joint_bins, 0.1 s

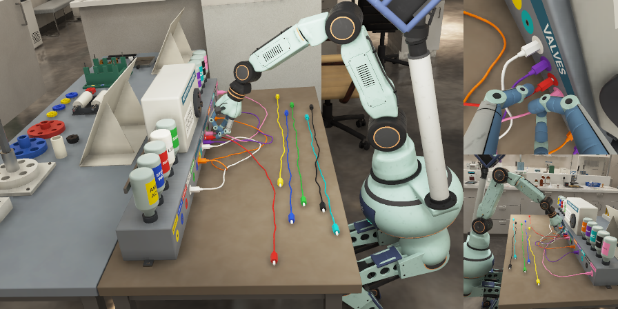R joints 24 3 107 23 28 25, 535 -187 69, 50 -11 -86, 34 -89 31, 19, tips 0 -21 147, -10 -6 127, -17 11 147. Torso joints 12. Base. Camera 560 1313 767, -4 -88 -47, -99 9 -9

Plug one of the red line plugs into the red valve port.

129 129 126 129 132 88 34 128 128 128 128 128 128 128 128 128 128 128 128 128
